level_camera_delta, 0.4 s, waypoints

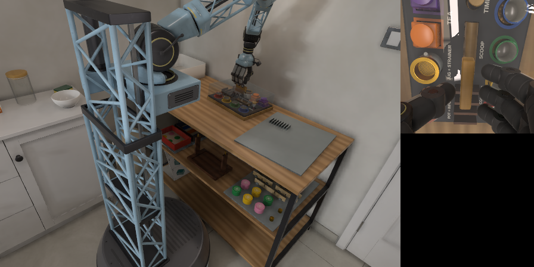R 289 562 1450, -4 100 -1, -78 -4 -62, 30, tips 0 -28 176, 30 26 178, 0 26 178, -30 26 179. Base. Camera 1499, 3 55 83, 100 -5 0

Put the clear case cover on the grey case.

R478410484500500500500t500499500i500500500m500500500r500499500 B500500500
